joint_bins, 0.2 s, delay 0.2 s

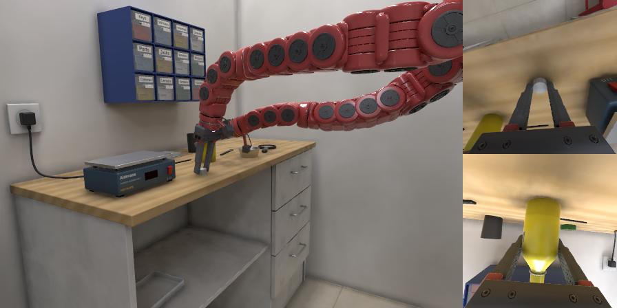R joints 22 17 -19 9 -27 -9 5, 895 -98 869, 92 8 -39, -9 100 0, 60. L joints 13 29 -15 0 -3 -24 8, 779 69 817, 27 -4 -96, 15 99 0, 29. Torso joints 610. Camera 200 841 1025, 51 -84 -17, -85 -52 -1

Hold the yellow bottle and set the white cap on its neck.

128 128 128 128 128 128 127 175 125 128 130 128 128 128 127 79 128
